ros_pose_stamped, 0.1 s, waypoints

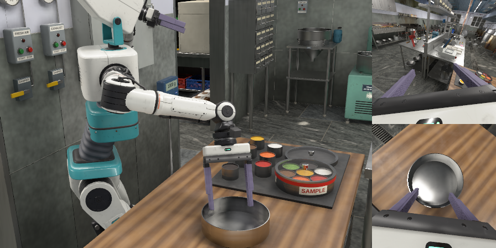R 284 -681 50, -6 -40 -92, -99 16 0, 100. L 415 231 454, 87 -34 -35, -26 -93 27, 128. Base. Camera -122 -1672 637, 26 91 -31, 96 -28 -3
right_pose: {position: {x: 0.2842, y: -0.6813, z: 0.0496}, orientation: {x: 0.636, y: -0.745, z: 0.134, w: 0.154}}
right_gripper: {position: 0.0999}
left_pose: {position: {x: 0.4149, y: 0.2313, z: 0.4535}, orientation: {x: 0.821, y: -0.036, z: 0.539, w: 0.186}}
left_gripper: {position: 0.1280}
base: {forward: 0.0000, left: 0.0000, turn_left: 0.000}

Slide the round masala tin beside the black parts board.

right_pose: {position: {x: 0.2897, y: -0.6432, z: 0.0486}, orientation: {x: 0.639, y: -0.743, z: 0.130, w: 0.151}}
right_gripper: {position: 0.1000}
left_pose: {position: {x: 0.4149, y: 0.2312, z: 0.4535}, orientation: {x: 0.821, y: -0.036, z: 0.539, w: 0.186}}
